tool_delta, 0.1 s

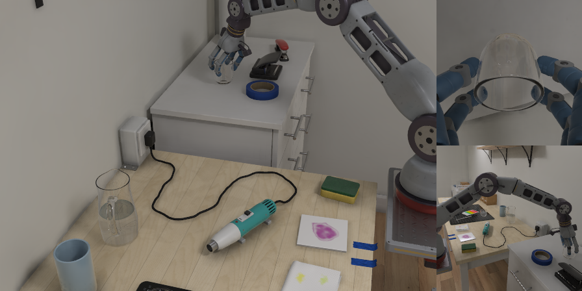R 9 709 1733, -26 93 27, -73 0 -68, 56, tips 19 -36 146, 18 36 146, -18 34 146, -18 -35 146. Base. Camera 771, -1 51 86, 100 1 0

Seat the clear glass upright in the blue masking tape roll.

R495500488501500500485t500513498i500479495m500480496r500520496 B500500500
